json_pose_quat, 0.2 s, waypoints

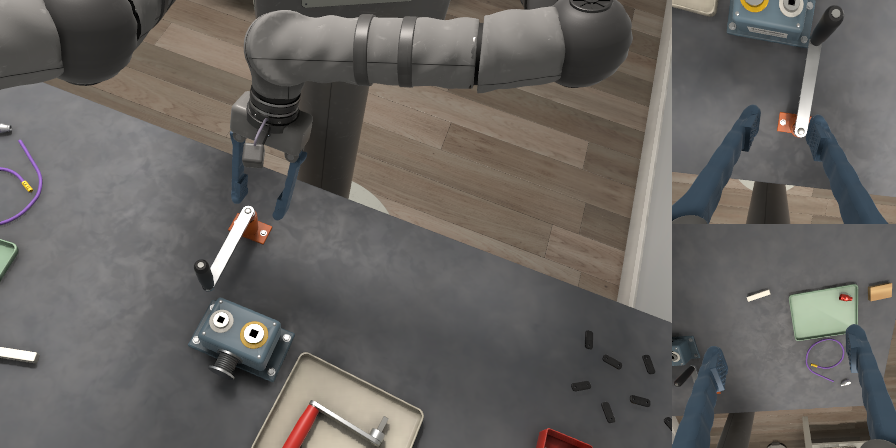R 461 -645 1181, 0 0 -100, -45 -90 0, 124. L 366 -187 981, 24 -17 -96, -53 -85 1, 50. Camera 804 -207 1722, -45 15 -88, 17 98 7
{"right": {"position": [0.461, -0.645, 1.181], "rotation": [0.001, 0.974, -0.229, -0.001], "gripper": 0.124}, "left": {"position": [0.366, -0.187, 0.981], "rotation": [0.048, 0.951, -0.271, 0.141], "gripper": 0.050}}

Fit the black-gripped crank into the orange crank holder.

{"left": {"position": [0.365, -0.184, 0.985], "rotation": [0.046, 0.952, -0.271, 0.138]}}
